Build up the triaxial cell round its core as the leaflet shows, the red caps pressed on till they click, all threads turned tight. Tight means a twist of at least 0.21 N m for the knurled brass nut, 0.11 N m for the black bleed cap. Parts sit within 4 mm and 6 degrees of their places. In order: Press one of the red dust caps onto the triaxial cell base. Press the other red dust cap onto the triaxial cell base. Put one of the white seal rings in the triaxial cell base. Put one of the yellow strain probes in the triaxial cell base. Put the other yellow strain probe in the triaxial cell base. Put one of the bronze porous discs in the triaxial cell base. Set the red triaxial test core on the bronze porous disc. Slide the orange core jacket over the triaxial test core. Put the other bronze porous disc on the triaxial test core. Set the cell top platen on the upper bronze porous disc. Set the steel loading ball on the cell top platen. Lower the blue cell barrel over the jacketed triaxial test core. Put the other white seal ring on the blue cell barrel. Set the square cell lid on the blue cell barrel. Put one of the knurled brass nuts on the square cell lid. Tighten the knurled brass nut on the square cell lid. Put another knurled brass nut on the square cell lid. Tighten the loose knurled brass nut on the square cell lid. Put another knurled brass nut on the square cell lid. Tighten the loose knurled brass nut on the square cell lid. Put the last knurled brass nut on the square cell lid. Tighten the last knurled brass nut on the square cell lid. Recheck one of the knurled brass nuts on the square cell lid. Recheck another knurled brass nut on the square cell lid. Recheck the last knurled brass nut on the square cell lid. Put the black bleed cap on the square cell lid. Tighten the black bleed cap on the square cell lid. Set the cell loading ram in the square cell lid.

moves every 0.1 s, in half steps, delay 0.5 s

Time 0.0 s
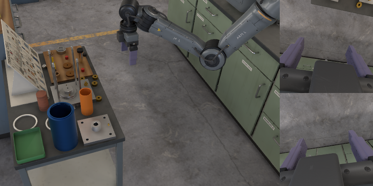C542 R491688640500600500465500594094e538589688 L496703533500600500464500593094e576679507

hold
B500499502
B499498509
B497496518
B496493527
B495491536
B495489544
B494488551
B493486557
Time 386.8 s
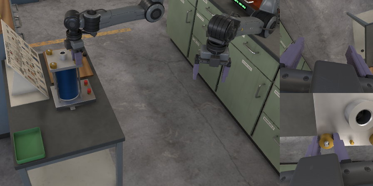C542 R435734563500600500451500587031e520679593 L571693487500600500401500512094e631668548

R502500499499568498500
R500500500500564500500
R499500498498548501500
R500500500500530500500
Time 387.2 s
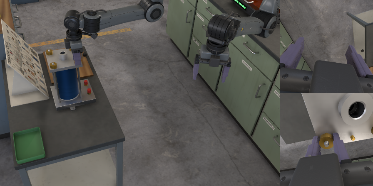C542 R436734563499600500480500598031e519679594 L571693487500600500401500512094e631668548

R500500500500524500500
R500500500500498500500
hold
hold
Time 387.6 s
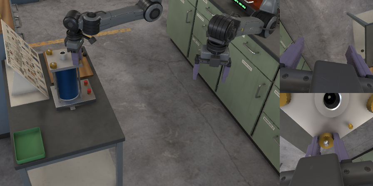C542 R436734563500600500521500598031e518679593 L571693487500600500401500512094e631668548

hold
hold
R500500500500524500500
R500500500500552500500
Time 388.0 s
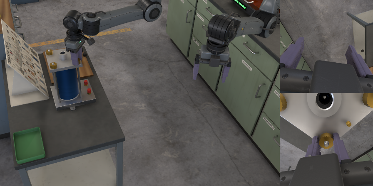C542 R436734563500600500527500596031e517678593 L571693487500600500401500512094e631668548

R500500500500560500500
R500500500500556500500
R500500500499550498500
R500500500500540500500
R500500500500524500500
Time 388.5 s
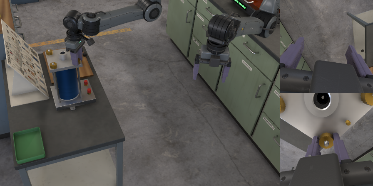C542 R436734562500600500538500592032e517678593 L571693487500600500401500512094e631668548

hold
hold
hold
hold
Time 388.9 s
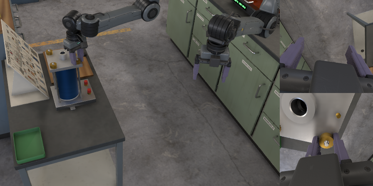C542 R436734562500600500573500569031e515678593 L571693487500600500401500512094e631668548

R499500503
hold
hold
R499500503500502500510
R499500503500502500509
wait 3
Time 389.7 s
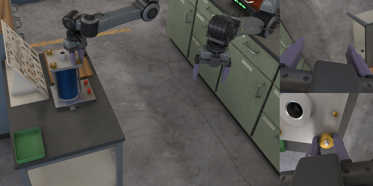C542 R436734562500600500575500566031e514678592 L571693487500600500401500511094e631668548

hold
R500498500
R500480504500498500500
R500462515501492502500
R501464539500484504500
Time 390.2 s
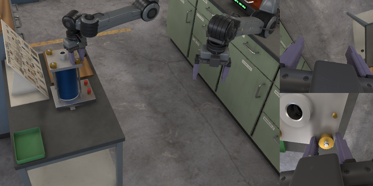C542 R436734563500600500576500565040e514678592 L571693487500600500401500512094e631668548

R505476563499474507500
R508488584499464507500
R507498597502458504500
R506504600504454500500
R501508600504448500500
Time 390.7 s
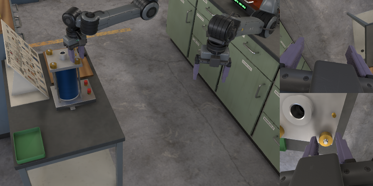C542 R435728565499600500573501568040e514678599 L571693487500600500401500512094e631668548

R497516599504446498500
R496522597504444498500
R492526597504444498500
R489530596504444498500
